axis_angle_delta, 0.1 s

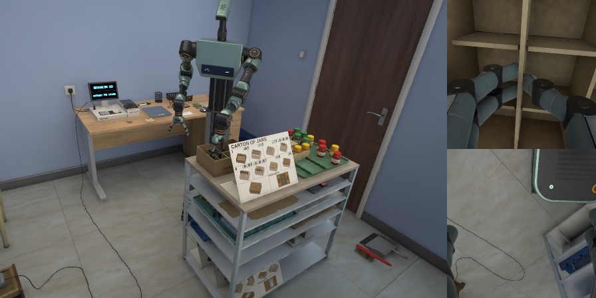R 98 -279 801, 0 1 -100, -9 100 1, 126, tips 0 -75 146, 12 74 147, -12 74 147. L 630 118 931, 7 -8 -99, -70 71 -10, 0, tips 0 7 145, 12 -8 146, -12 -8 146. Base. Camera 2151 357 1751, -89 -11 -45, -17 98 9

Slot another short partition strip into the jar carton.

right position: 0.0 0.0 0.0; index: 0.0 0.0 0.0; middle: 0.0 0.0 0.0
left position: 0.0 0.0 -0.8; rotation: -0.20 -0.96 -0.21 0.1; thumb: 0.0 -2.5 -1.5; index: 0.0 2.0 -1.1; middle: 0.0 1.9 -0.9
base: 0.0 0.0 0.0
